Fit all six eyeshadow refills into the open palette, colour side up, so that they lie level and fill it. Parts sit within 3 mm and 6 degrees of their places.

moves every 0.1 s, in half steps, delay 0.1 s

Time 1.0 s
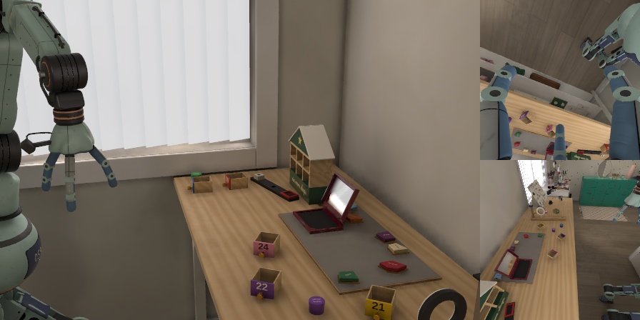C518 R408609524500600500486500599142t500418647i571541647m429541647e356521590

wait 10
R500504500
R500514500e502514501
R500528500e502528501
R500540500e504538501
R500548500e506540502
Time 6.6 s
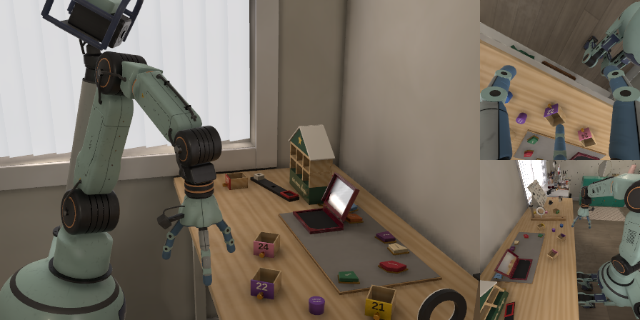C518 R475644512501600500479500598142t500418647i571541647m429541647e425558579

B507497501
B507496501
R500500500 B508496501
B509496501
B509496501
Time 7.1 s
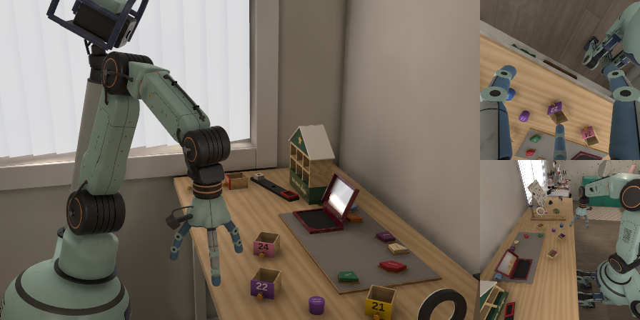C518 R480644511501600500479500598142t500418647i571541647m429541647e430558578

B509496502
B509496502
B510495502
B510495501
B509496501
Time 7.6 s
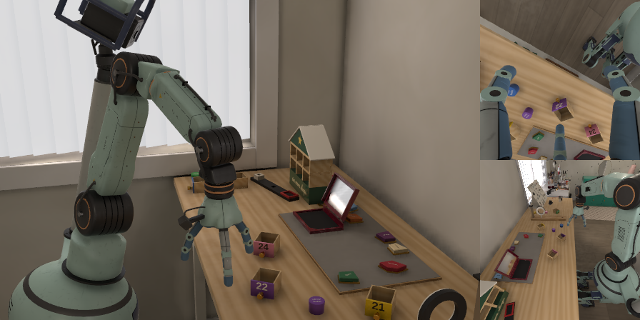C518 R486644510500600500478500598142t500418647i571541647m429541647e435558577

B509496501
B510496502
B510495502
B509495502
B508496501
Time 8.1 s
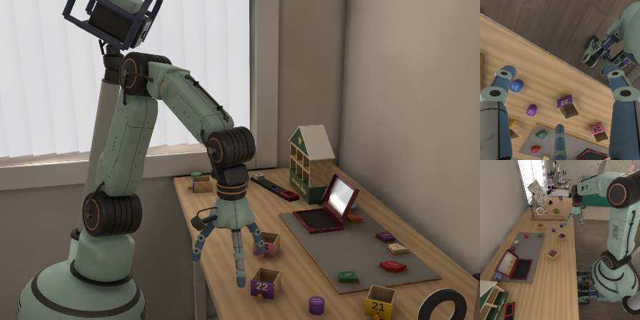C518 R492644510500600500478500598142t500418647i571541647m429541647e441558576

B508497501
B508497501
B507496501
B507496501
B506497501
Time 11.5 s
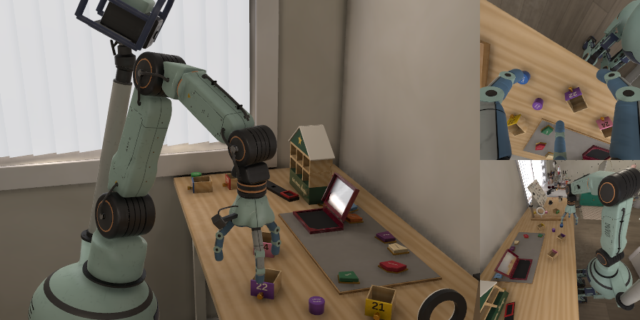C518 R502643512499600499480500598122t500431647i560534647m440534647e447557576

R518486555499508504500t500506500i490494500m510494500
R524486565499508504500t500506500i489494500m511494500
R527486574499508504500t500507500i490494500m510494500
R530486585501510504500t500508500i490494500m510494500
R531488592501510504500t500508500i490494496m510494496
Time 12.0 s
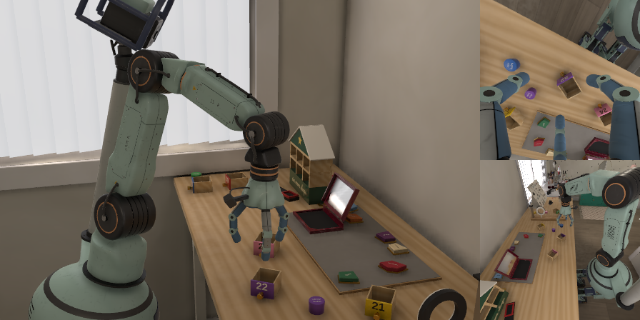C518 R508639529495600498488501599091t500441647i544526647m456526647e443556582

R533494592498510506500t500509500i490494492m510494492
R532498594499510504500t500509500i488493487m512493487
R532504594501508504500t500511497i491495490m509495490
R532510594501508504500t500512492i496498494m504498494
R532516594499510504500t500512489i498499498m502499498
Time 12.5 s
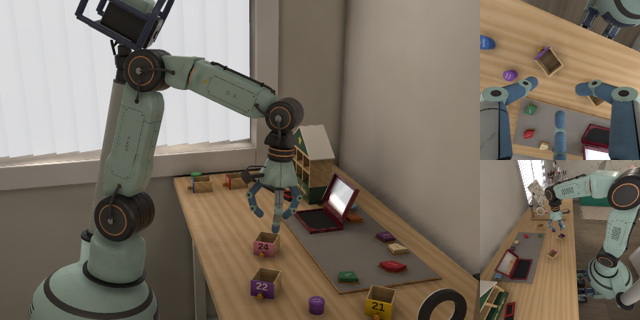C518 R516639555490599497497503600055t500457645i527516634m473516634e442556582

R530518593499510504500t500511491i501500500m499500500
R530522593499510504500t500509498i493496497m507496497
R529526591501510504500t500497504i499499500m501499500
R527528589501508504500t500498500
R529532589499508504500t500501495
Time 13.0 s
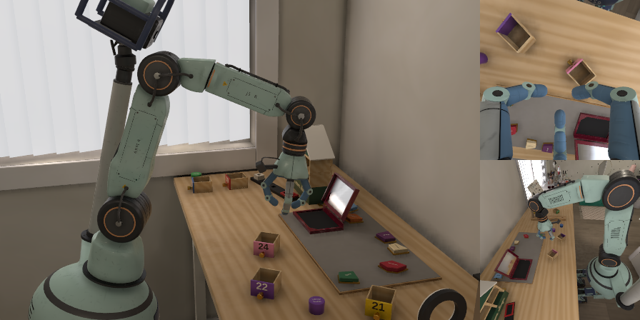C518 R524644581485599496506505600043t500467638i524514632m476514632e451559583

R529534591499510504500t500505495i494497497m506497497
R527534589499510504500t500501498i501501500m499501500
R525534588499510504500t500500499
R526536586499508504500
R524534579499508504500
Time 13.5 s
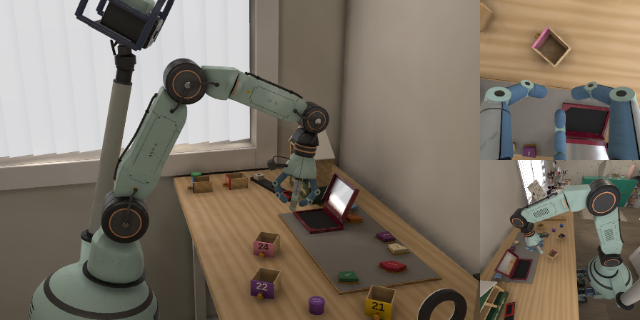C518 R531654606481598495514508599043t500470633i525515632m475515632e465566589

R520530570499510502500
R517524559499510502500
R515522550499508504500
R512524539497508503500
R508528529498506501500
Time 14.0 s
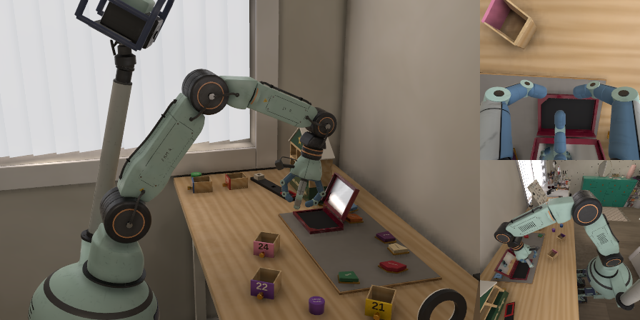C518 R536661623477597494522511597045t500470633i526515633m474515633e475573596

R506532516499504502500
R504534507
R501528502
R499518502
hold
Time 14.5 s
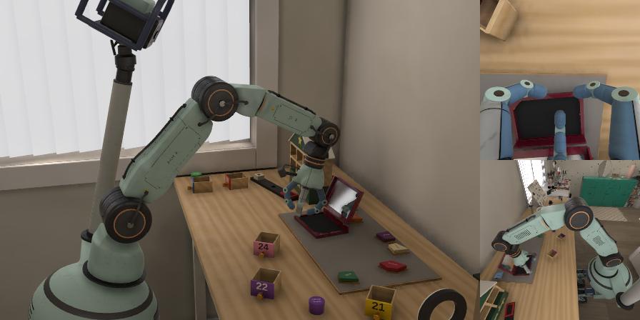C518 R537669626475597494524512596045t500470633i526515633m474515633e478577598

hold
hold
R503500490500496500500
R506500477500490500500
R510500455500480500500
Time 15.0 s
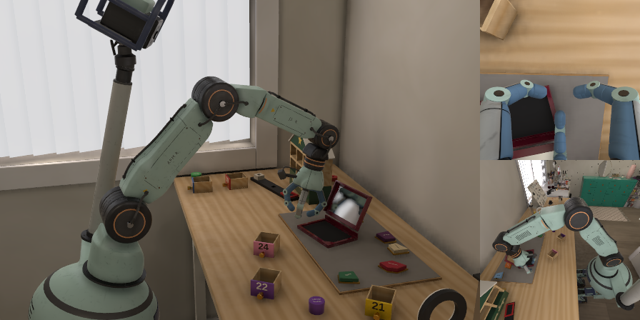C518 R538670625476597493522512597045t500470633i526515633m474515633e478577598

R513500437498472499500
R516500428498468499500
R518500426498466501500
R514504444498474501500
R508508463498482499500
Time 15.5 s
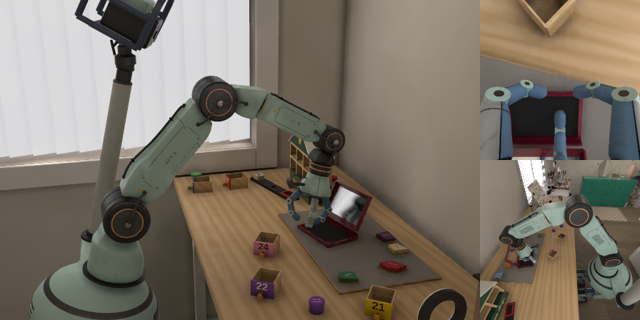C518 R542670607478597486496513599045t500470633i526515633m474515633e479576593

R503508480
R502508494500498500500
hold
hold
hold
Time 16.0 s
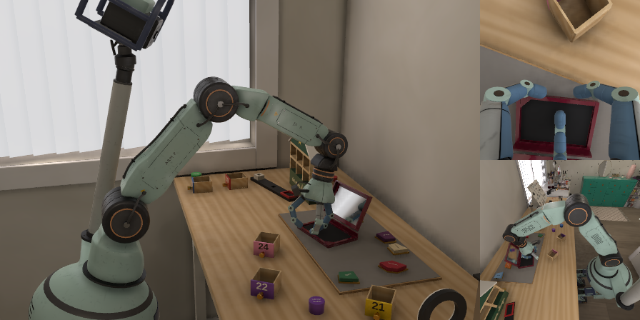C518 R543672603479597485490513599045t500470633i526515633m474515633e479576592

R504498495500492500500
R508498486500482500500
R513494475502468499500
R518492466502454499500
R522492458500444500500
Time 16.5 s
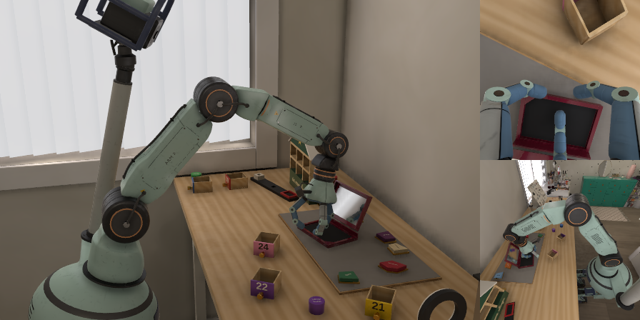C518 R545671599482597482472512595045t500470633i526515633m474515633e478575591

R524492459500444500500
R519498468498458499500
R512504478498472501500
R505506489498486501500
R501506496500496500500
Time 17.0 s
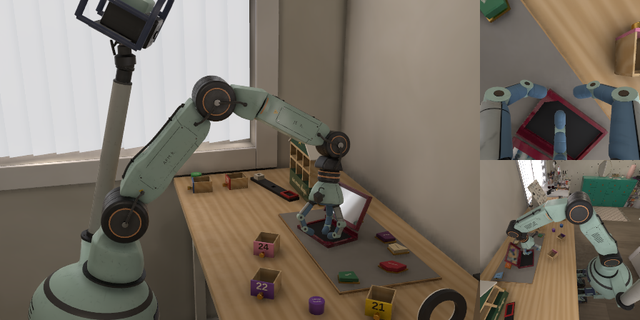C518 R550670590490597476438513577045t500470633i526515633m474515633e478575590

hold
hold
hold
R501508502
R502514501501500498500
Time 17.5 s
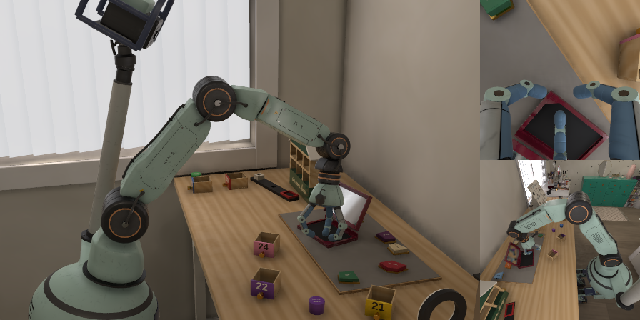C518 R550671590490597476437513577045t500470633i526515633m474515633e478575590

R500514500
R498512499
R497508495
R495504488
R493500479
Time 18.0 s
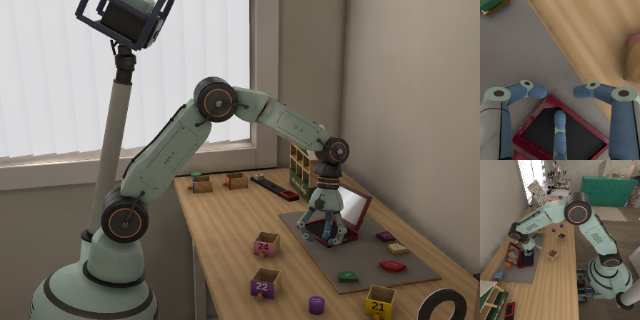C518 R550674589491597476437513577045t500470633i526515633m473515633e479575589

R490500475
R490500470m502499499
R486500467m503499499
R487500472m504499499
R490500476m504498499
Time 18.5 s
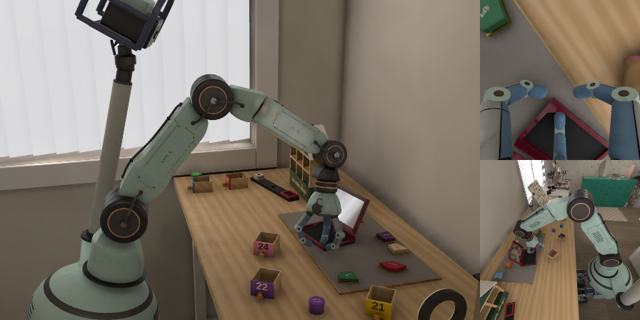C518 R547674582491597476437513577046t500470633i526515633m472516633e476573587

R495500482
R495500488
R497500495m503498499
hold
hold
hold
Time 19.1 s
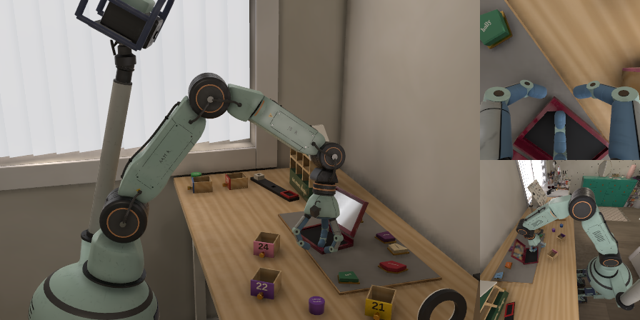C518 R546674579491597476437513577044t500470633i526515633m474515633e475572586

R500494500
R501488502
R502476509
R503464518502498501500m499501500
R507452533504496499500m498501501
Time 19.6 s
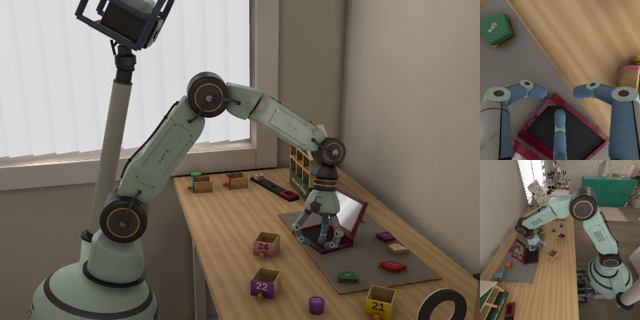C518 R546669581491597477437513577043t500470633i526515633m476514632e474571586

R512444547504494499500
R516436561506492500500
R522430570509492498500
R525432573509492498500
R529434575508492500500
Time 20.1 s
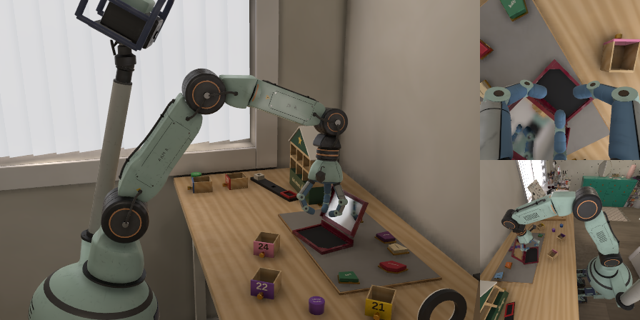C518 R551651598494598482432509573044t500470633i526515633m474515633e472570590

R535438576508492500500
R543444578509492498500
R548458582507492498500
R553476585507492498500
R555500586509492498500
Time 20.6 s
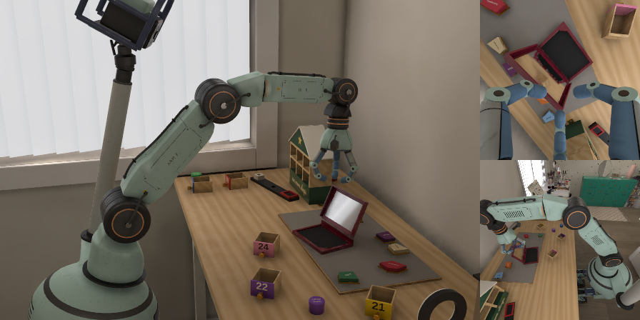C518 R563638620496599488426505567044t500470633i526515633m474515633e483581598

R554526583509492498500
R548550580509490498500
R542568574507490496500
R534576565507492496500
R527580559507492498500
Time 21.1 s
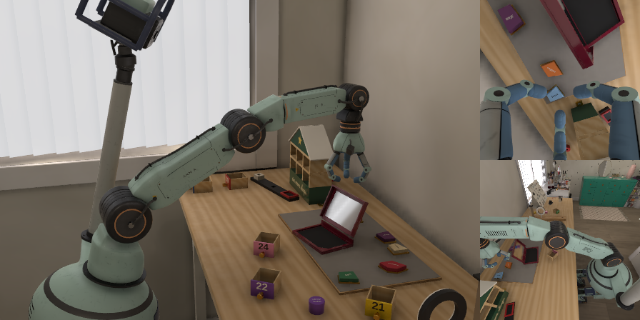C518 R574651641499600495421502561044t500470633i526515633m474515633e497605610

R520580553509492498500
R516574546507494496500
R510556532505496495500
R506546522505496497500
R504526509
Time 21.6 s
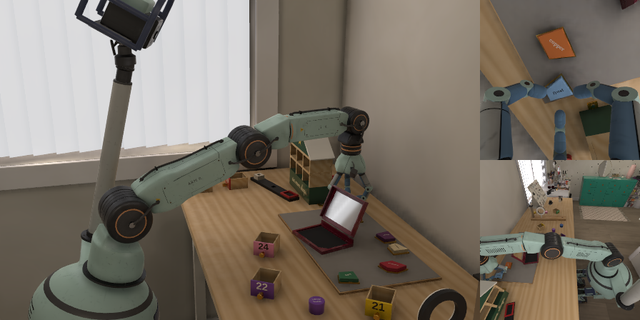C518 R578669652501600501418500557044t500470633i526515633m474515633e500614614

R501512502
R500504500
hold
hold
R502506499500502500500
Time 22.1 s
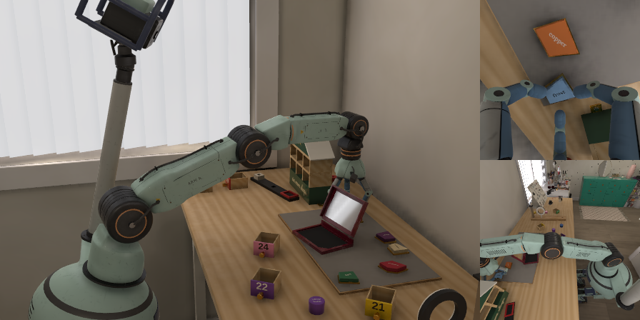C518 R578671653501600501418500557044t500470633i526515633m474515633e499613614

R505512497499504502500
R502514499
R500514500
R500510500
R500508500
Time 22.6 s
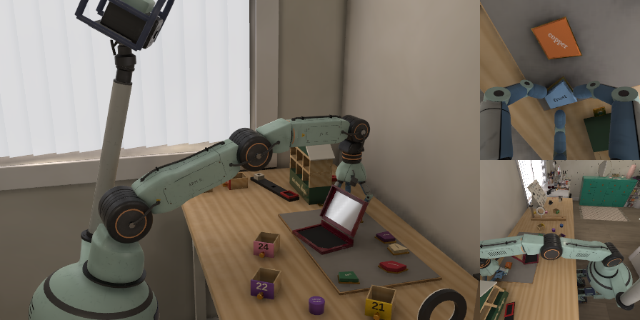C518 R579674652500600501419500558044t500470633i526515633m474515633e500616614

hold
hold
hold
Rt500503500i496497500m505497500
hold
Rt500506500i496498500
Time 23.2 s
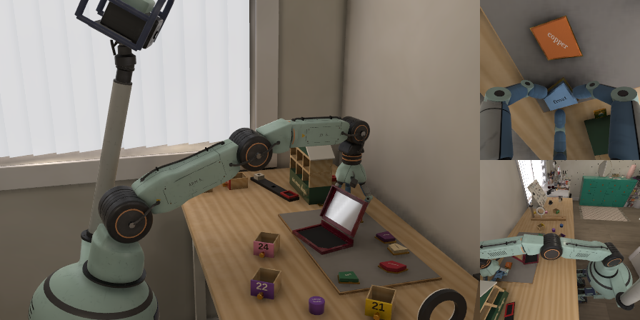C518 R579675652500600501419500558038t500472632i524513633m478513633e500616614

Rt500505500i496498500m505497500
Rt500504500i496498500m505497500
Rt500499500i499500500m501499499
Rt500502498i497498498m504497497
Rt500504497i494497496m507496495
Rt500506497i493496496m508495495
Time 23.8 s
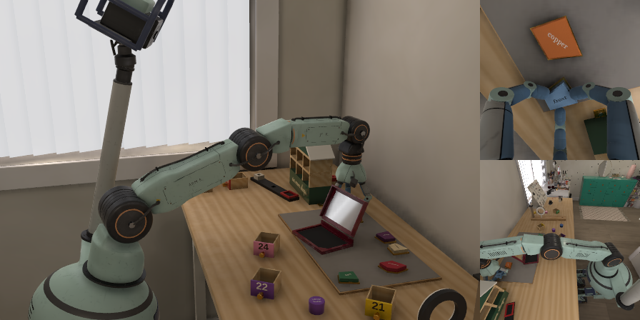C518 R579675652500600501419500558034t500474633i521512632m479512633e500616614

hold
Rt500504498i495498498m506496496
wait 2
R500496500
R500488500
R498474499
R493460496
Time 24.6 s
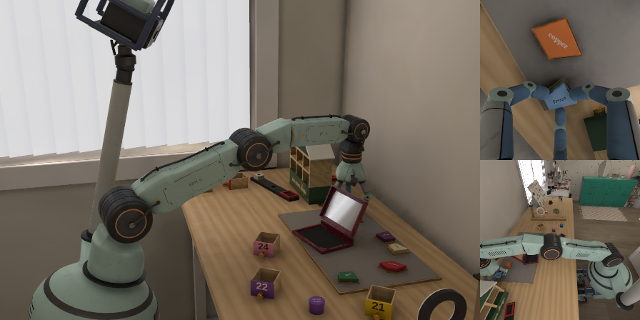C518 R579672652500600501419500558034t500474633i520512632m480513633e500615614

R484448489500502500500
R474436482500506500500i497497498
R464430473500516500500m505495496
R453424466500526500500t500505497i496496497m506494496
R447426460498534501500
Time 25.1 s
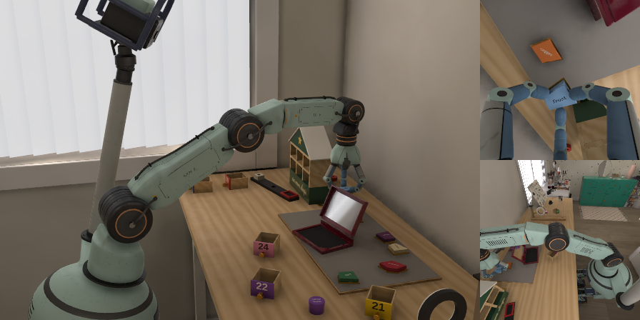C518 R571655647501600501426500567034t500473633i521512632m480512633e492595609

R446428456498540501500t500506497i495496497m506494496
R443434451500544500500
R441442444500544500500
R442458434498544501500m506494496
R444478424498544501500
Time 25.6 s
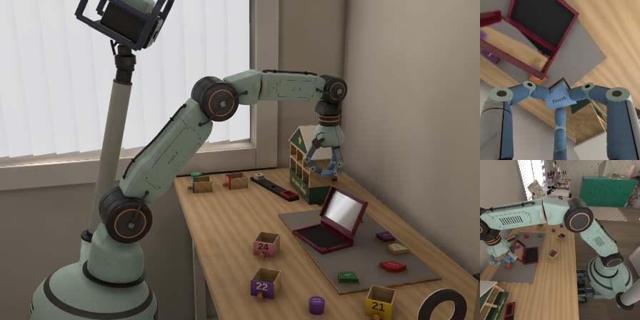C518 R555638632501600500458501591034t500473633i520512632m480512633e474573597

R454504419499544502500
R465530418499542502500
R478552421499544502500
R491564427498544501500
R502572432498544501500
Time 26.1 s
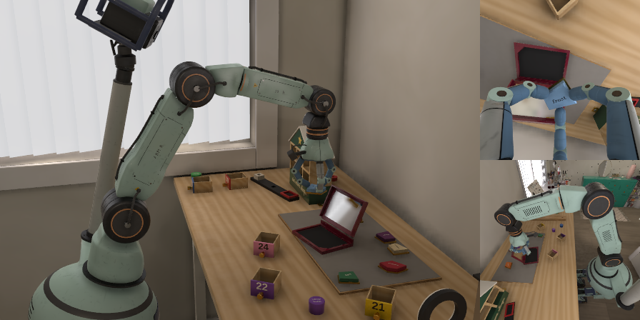C518 R547647611500600500499500600034t500473633i520512632m480512633e465565589

R509576438498542499500
R513572446498540499500
R513564454498538499500t500507496m506493496
R512552466500530500500t500506496i497497498m505493496
R508534479500520500500t500505497i498498499m504494497
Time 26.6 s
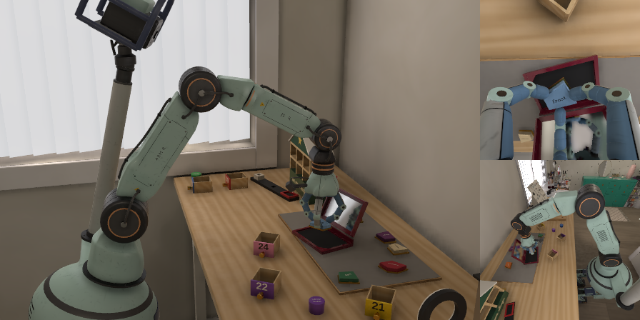C518 R550666597499600499535501594034t500473633i520511632m479512633e471569586

R503520488i499498499
R501508496499502498500t500506497
Ri498498499
hold
hold
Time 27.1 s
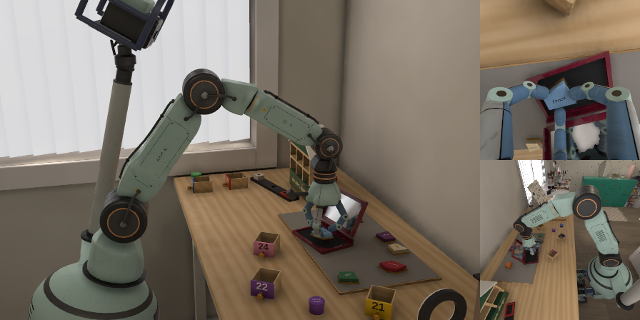C518 R550669595500600499539501592034t500473633i521511632m479512633e472569586

R499502502504494499500
R499504502507490498500m505493497
R500506500m505493496
R500512500t500507496i497498498
R500516500
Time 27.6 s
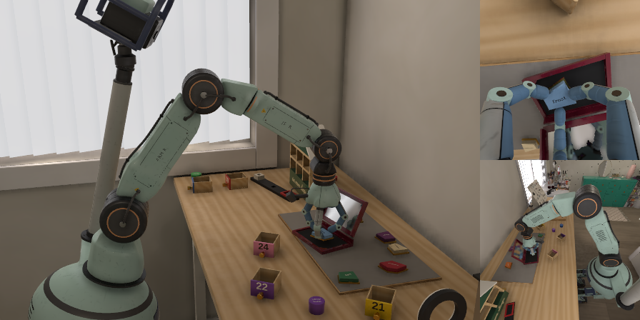C518 R550670595501600502535498594034t500473633i521511632m479512633e472569586

R500516500
R500512500t500506497
R500508500t500505498i498499499m504494497
R500504500t500502499i499500500m502498499
R500502500t500499500i501501500m499501500
